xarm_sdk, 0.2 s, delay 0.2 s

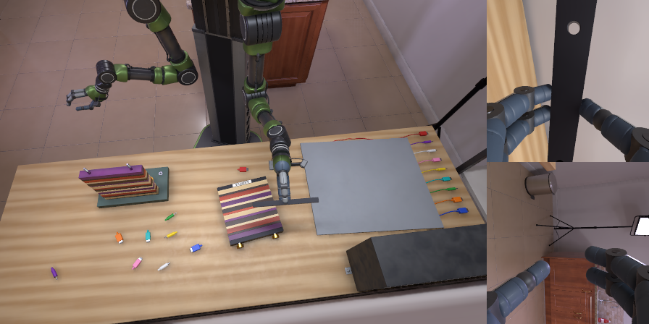R 359 -551 968, 62 -74 -26, 17 -20 97, 34, tips 0 -26 146, 12 25 146, -12 25 146. L 547 461 1090, 87 37 -32, 35 -2 94, 22, tips 0 18 144, 12 -21 147, -12 -21 147. Base. Camera 880 432 1923, -45 -15 -88, -32 95 0
right.set_servo_cartesian([359.4, -551.3, 968.0, 105.0, 0.2, 40.2])
right.set_gripper_position(231)
right.move_thumb(0.0, -26.5, 145.8)
right.move_index(11.5, 24.9, 146.5)
right.move_middle(-11.5, 24.9, 146.5)
left.set_servo_cartesian([546.7, 460.6, 1089.9, 108.8, -8.4, 109.8])
left.set_gripper_position(148)
left.move_thumb(0.0, 18.0, 144.1)
left.move_index(11.5, -21.1, 146.9)
left.move_middle(-11.5, -21.1, 146.9)
base.move(0.0, 0.0, 0.0)

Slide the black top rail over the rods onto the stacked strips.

right.set_servo_cartesian([359.2, -551.4, 968.0, 105.0, 0.1, 40.2])
right.set_gripper_position(229)
right.move_thumb(0.0, -26.1, 144.9)
right.move_index(11.5, 24.3, 146.4)
right.move_middle(-11.5, 24.3, 146.4)
left.set_servo_cartesian([601.8, 342.9, 1112.1, 101.5, -16.5, 113.8])
left.set_gripper_position(47)
left.move_thumb(0.0, 1.5, 137.6)
left.move_index(11.5, -1.4, 139.4)
left.move_middle(-11.5, -2.1, 139.9)
base.move(0.0, 0.1, 0.0)
